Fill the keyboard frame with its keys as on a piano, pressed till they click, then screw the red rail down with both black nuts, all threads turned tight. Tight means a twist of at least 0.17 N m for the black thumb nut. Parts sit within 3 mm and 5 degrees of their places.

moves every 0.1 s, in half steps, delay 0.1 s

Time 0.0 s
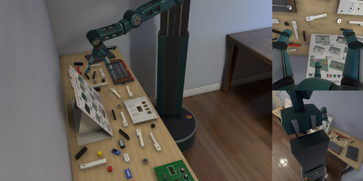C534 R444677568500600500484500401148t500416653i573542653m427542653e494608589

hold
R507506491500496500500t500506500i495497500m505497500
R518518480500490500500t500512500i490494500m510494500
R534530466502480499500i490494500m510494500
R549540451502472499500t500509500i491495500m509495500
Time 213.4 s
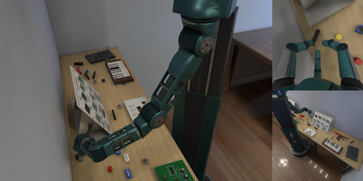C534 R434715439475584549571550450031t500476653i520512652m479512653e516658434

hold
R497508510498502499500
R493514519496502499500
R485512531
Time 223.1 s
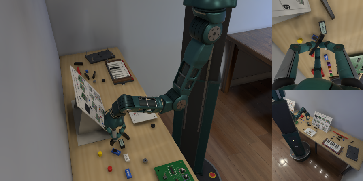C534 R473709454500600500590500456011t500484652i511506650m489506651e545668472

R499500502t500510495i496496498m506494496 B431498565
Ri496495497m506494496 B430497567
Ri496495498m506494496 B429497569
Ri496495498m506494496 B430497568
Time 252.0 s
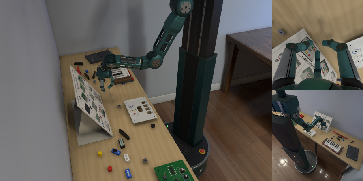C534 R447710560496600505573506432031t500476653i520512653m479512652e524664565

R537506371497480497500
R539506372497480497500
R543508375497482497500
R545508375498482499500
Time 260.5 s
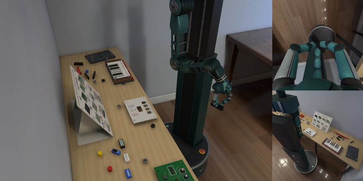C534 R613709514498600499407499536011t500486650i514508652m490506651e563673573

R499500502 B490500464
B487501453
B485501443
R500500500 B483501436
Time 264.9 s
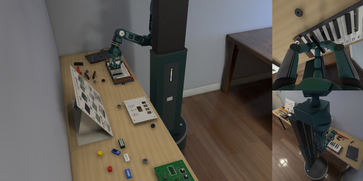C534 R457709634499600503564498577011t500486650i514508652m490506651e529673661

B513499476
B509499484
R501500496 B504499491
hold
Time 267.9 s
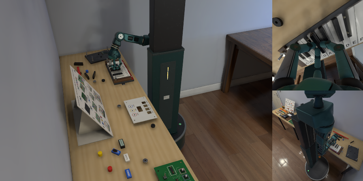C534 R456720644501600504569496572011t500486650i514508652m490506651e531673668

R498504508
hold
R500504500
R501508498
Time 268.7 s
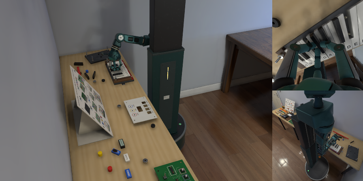C534 R456722644501600504569496572011t500487650i514508652m489506651e531673668

R498500499t500503499i490494495m507496496
Rt500504499i489494495m508495496
R498500499
Rt500503499
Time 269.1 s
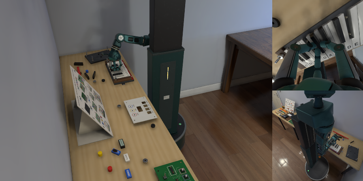C534 R456722644501600504569496572010t500488650i514508652m490506651e531673669

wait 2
Rt500500499i492495496m504498497
Rt500496502i498499499m498501500
R499500498t500493502i502501500m494504501
Ri503502500m493504501
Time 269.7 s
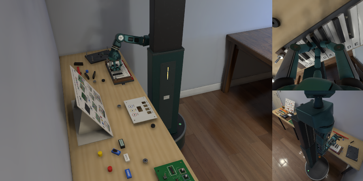C534 R456722644501600504569496572012t500486651i515508652m489506651e531673669

R498498499t500494502m493504502
R500496500t500498501m497502501
hold
Rt500501500m501500500
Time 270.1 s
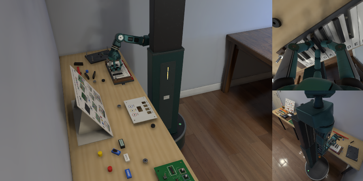C534 R456722644501600504569496572024t500480653i517510652m482510653e531673668

hold
hold
R500482500
R498468501
R488472507503500503500
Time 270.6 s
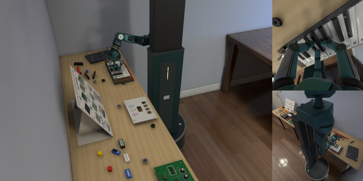C534 R456719644501600504569497573023t500481653i517510652m483510653e531673668

R480488511509498505500
R478496513511496505500
R480500511511496505500
R488504505
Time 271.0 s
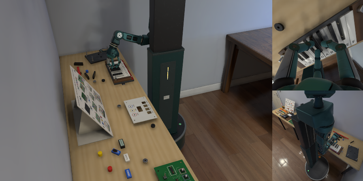C534 R452717647498600510568494573023t500481653i517510652m483510653e528673668

R496510501501500502500
R500512500
R503516503
R503520503t500497501
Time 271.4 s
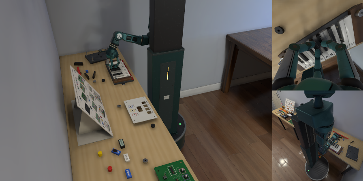C534 R450718647495599511568495574021t500483652i517510652m483510653e528673668

R503524503t500497501
R506524502t500497501
R504518501t500498501
R504518501m498501501
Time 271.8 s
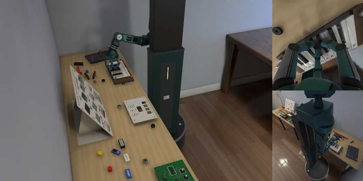C534 R450720647495599511568495574021t500481652i517510652m485509651e528673668

hold
Rt500501500i497498499m501499500
Rt500504499i493496497m506497498
R503514503t500504498i492496496m506496497
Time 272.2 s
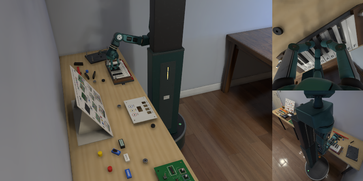C534 R450720647495599510568496574020t500482651i516509652m485509651e528673668

R499492502t500501500i497498499m503498499
R490468499501502496500t500496501i505503501m495503501
R451458489498508499500t500492502i509505503m491505503
R415470479496512499500t500493502i508505503m491505503
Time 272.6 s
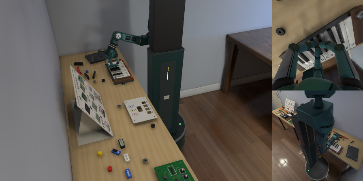C534 R448716646496599510568495573016t500482651i514508650m487508650e526673667

R384486470492516498500
R366496467492520498500
R361504468492522500500
R369508470490522499500
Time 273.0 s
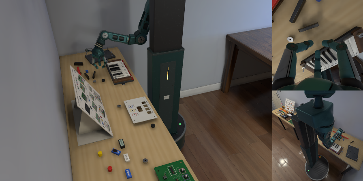C534 R423714640499600506577497564030t500477653i520511653m480512652e504668663

R396514478491518502500
R428518484493514502500
R455520490495510503500
R474518495
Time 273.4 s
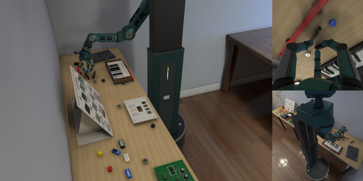C534 R403717635501600501584499554030t500477653i520511653m480512652e483656658

R490514499
hold
hold
hold
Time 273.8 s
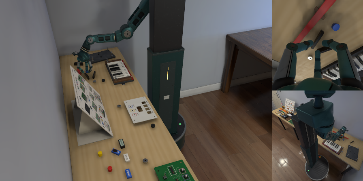C534 R401719635500600500585500553030t500477653i520511653m480512652e480654658

R498510501500502500500
R495520503
R495526505500502500500
R495528503
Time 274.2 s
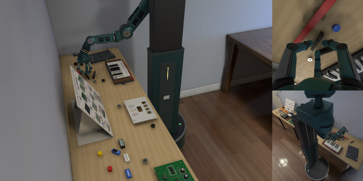C534 R400722636500600500585500552030t500477653i520511653m480512652e479653658

R498528501
R500522500
R500512500
hold
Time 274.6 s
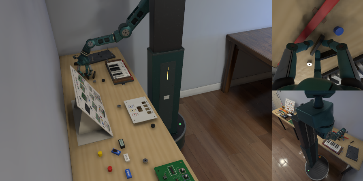C534 R400727636500600500586500552030t500477653i520511653m480512652e477652658

hold
hold
R502500501500502500500
Rt500506500i495497500m504497500
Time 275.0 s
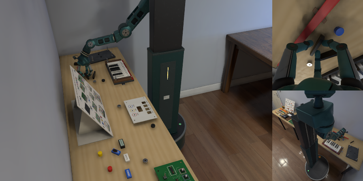C534 R399727636500600500586500551030t500477653i520511653m480512652e477651657

hold
Rt500506500i495497500m505497500
Rt500505500i495497500m505497500
Rt500504500m505497500
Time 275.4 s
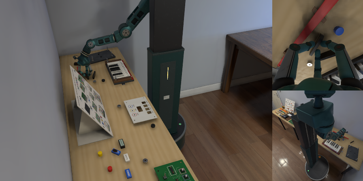C534 R400727636500600500586500551019t500483653i515509653m484509653e477652657

Rt500503498i496497497m504498498
Rt500506496i492495495m507496495
Rt500507496i491495495m508495495
Rt500508496i492495496m507496496
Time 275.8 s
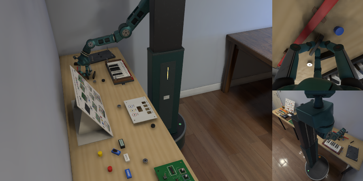C534 R400727636500600500586500551013t500484652i512507652m488507651e477652657

Ri491495495m507496496
Rt500509496m507496496
R500492500
R500478500
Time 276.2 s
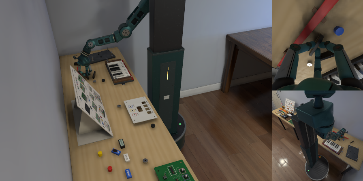C534 R400727636500600500586500551011t500484652i511506651m489507650e477652657

R502458501500496500500
R505436504500488500500
R512434508500470500500
R521448514500444500500
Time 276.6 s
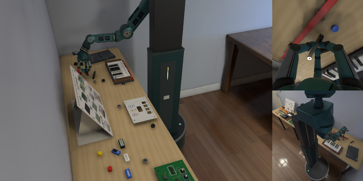C534 R400717636499600500583501556011t500484652i511506651m489507650e480654658

R528468518501426498500
R530480521501418498500
R530488521498418499500
R530490521498418499500
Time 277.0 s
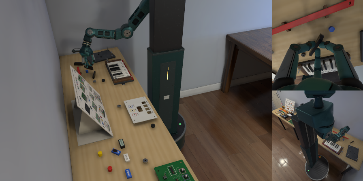C534 R406710640499600500543500590011t500484652i511506651m489507650e480655662

R530492519499418498500
R530492519499418498500
R530492519501418498500
R532492521501418498500
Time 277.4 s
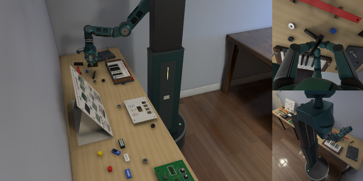C534 R413708644499600499484501599011t500484652i511506651m489507650e477652665

R528494518500432508500
R527498516499460527500
R529498514501474542500
R533498517506468554500
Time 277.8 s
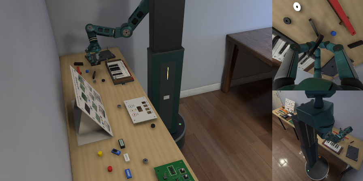C534 R418707648486599497446495584011t500484652i511506651m489507650e480655666

R535498518513456558500
R531498517523448554500
R527500514530444548500
R523502513534442541500
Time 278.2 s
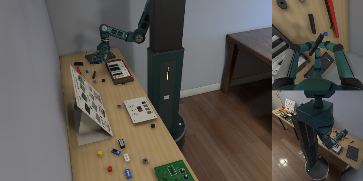C534 R424706652446584497429456555011t500484652i511506651m489507650e506669667

R523502513540440536500
R521500514544438529500
R520502512546436521500
R518502511548438513500
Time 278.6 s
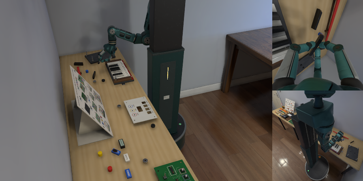C534 R428706654432573493427432510011t500484652i511506651m489507650e516671667

R516500511550438506500
R516500511552438498500
R516500511552438493500
R518500511551440487500
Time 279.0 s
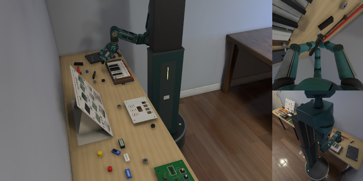C534 R432707656434574488438437453011t500484652i511506651m489506650e521672667

R520500512551442481500
R520502512549442474500
R519504514548444468500i493495496m506496497
R522508517544446460500
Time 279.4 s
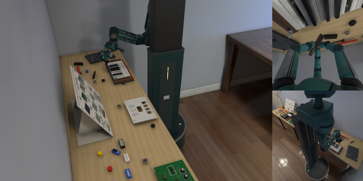C534 R436707659452587492461470413011t500484652i511506651m489506650e519672665

R526512518536446452500
R530516521526448445500
R532520521517450447500
R528524520510448463500
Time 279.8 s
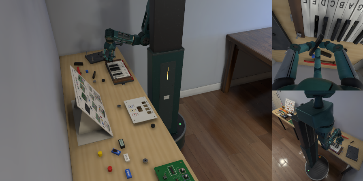C534 R443710664487599502494501400011t500484652i511506651m489506651e512670663

R524526517505450483500
R520530512502460494500i494495496m505495497
R513528506500474500500i494495496m505495497
R506518502499488502500i494495496m505495497
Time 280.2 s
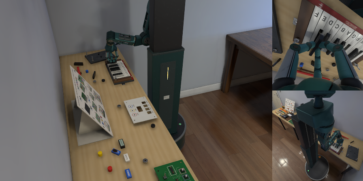C534 R448716667499600503527503404011t500484652i511506651m489506651e515671664

R500508500500496500500i494495497m505495497
Ri494495497m505495497
Ri494495497m505495497
Ri494495496m505495497
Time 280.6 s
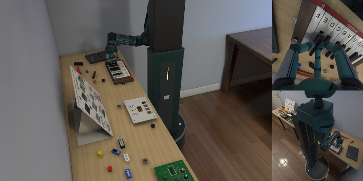C534 R448718667499600503530503405011t500484652i511506651m489506651e517671665

Ri494495496m505495497
R502500501499500502500i494495496m505495497
R504502501i494495496m505495497
R506504502499500504500i494495496m505495497
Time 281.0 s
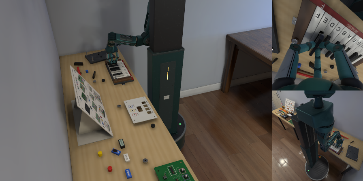C534 R448718667498600503530503405011t500484652i511506651m489506651e517671665

R504506501i494495496m505495496
R502508501i494495496m505495496
R499508502i494494497m505495497
R499508502i494494496m505495497
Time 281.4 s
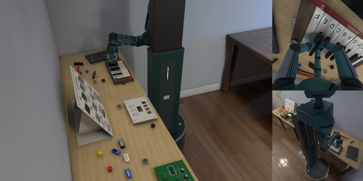C534 R449719667497600503530503405011t500484652i511506651m489506650e519672665

R498506506i494494496m505495497
R498504508i494494496m504495497
R499504504i495495496m504495497
R500504500i492496496m506496497
